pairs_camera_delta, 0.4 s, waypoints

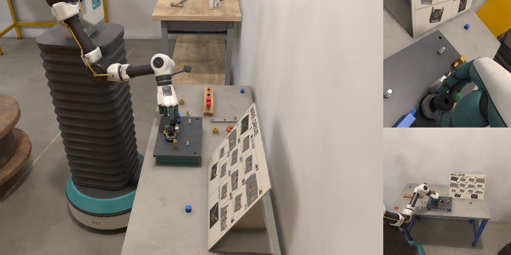R -78 -37 1441, 1 81 58, 24 56 -79, 21, tips 15 28 124, 24 64 126, 6 64 125, -10 42 56, -22 42 51. Base. Camera 1696, 0 -82 -57

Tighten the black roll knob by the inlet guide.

position x=+1 y=-1 z=+0 rotation rx=-0.4 ry=+36.1 rz=+26.0 grip=-15 thumb thumb_x=+2 thumb_y=+10 thumb_z=-2 index index_x=-1 index_y=-6 index_z=-2 middle middle_x=+0 middle_y=-5 middle_z=-2 ring ring_x=+0 ring_y=-1 ring_z=+1 little little_x=+0 little_y=+0 little_z=+0 | base forward=+0 left=+0 turn_left=+0.0
